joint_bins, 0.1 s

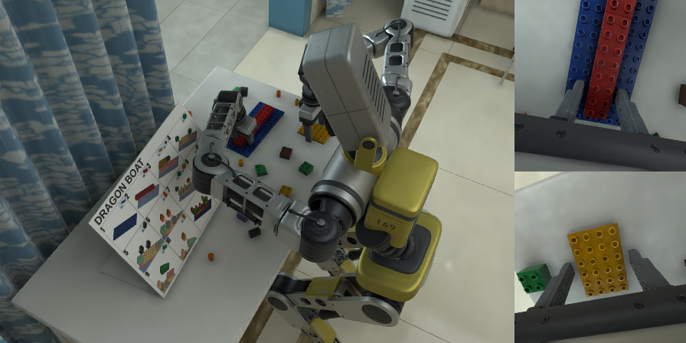R joints 97 79 -109 136 -91 84 -119, 266 -278 14, -13 1 -99, 6 100 0, 77. L joints 92 -3 -101 70 102 -65 157, 448 -134 25, -2 -28 -96, -100 6 0, 45. Torso joints 234. Base. Camera -128 811 1274, 30 -54 -79, -88 -48 0

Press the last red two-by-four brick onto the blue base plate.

128 128 128 128 128 128 128 86 128 128 128 128 128 128 128 123 128 128 128 128
